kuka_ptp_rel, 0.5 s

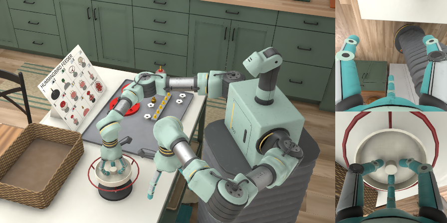R joints 86 27 -93 78 -125 102 116, 579 -157 117, 0 0 -100, 11 99 0, 40, tips 0 -28 146, 25 14 146, -24 14 146. L joints 109 36 -86 111 -112 121 -54, 429 143 324, 0 0 -100, 0 -100 0, 142, tips 0 82 147, 71 -41 147, -71 -41 147. Torso joints 387. Base. Camera 690 1013 1362, -22 -75 -63, -96 27 1

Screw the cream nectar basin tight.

R: PTP_REL {A1 3.82, A2 -0.43, A3 -6.85, A4 0.14, A5 6.67, A6 -5.63, A7 -54.42}
R: GRIP(42.2)
R: SET_middle({middle_x -0.2, middle_y 0.2, middle_z 1.0})
